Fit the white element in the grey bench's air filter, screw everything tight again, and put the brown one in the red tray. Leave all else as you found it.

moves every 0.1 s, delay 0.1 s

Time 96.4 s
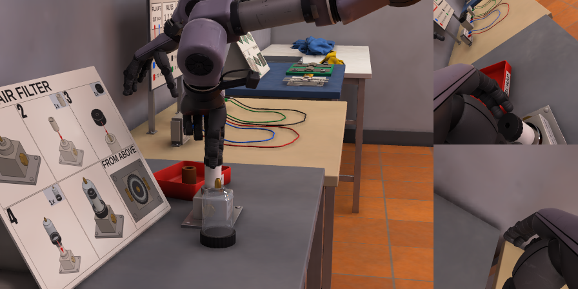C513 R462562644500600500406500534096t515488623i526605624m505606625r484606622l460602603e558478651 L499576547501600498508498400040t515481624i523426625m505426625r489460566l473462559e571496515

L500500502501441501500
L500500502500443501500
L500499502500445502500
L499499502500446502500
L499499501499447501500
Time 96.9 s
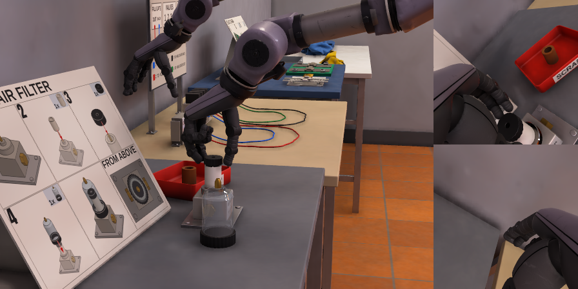C513 R462562644500600500406500534096t515488623i526605624m505606625r484606622l460602603e558478651 L499576547502600500589498454040t515481624i523426625m505426625r489460566l473462559e593499522

L499500501499446501500
L499500502499445501500
L499500501499442501500
L498499501499441501500
L498499500499441501500
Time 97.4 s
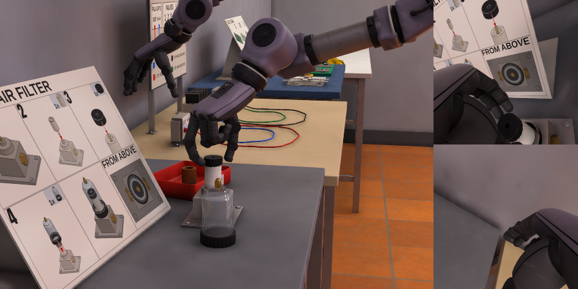C513 R462562644500600500406500534096t515488623i526605624m505606625r484606622l460602603e558478651 L499576548501600501589498546040t515481624i523426625m505426625r489460566l473462559e597504543

L499499500499441500500
L499499499499441499500
L499499500499442499500
L499499500499441499500t500497500i500503500m500503500
L499499499499442499500t500495500i500505500m500505500
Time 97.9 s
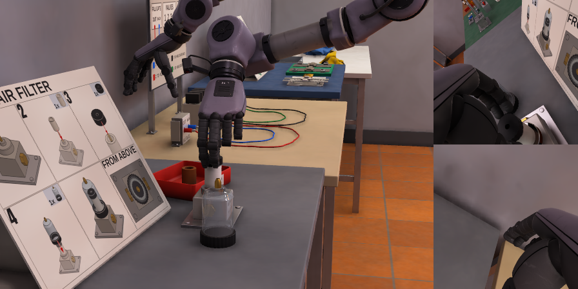C513 R462562644500600500406500534096t515488623i526605624m505606625r484606622l460602603e559478651 L498576547500600501506499600040t515481624i523426625m505426625r489460566l473462559e577505558

L499499499499442499500t500495500i500505500m500505500
L500499499500441499500t500495500i500505500m500505500
L501499499500451499500t500496500i500504500m500501500
L500498499500471499500t500494498i500503499m500504498r500500499
L500499500500498499500t502485496i500506498m500508497r500500497l500500498
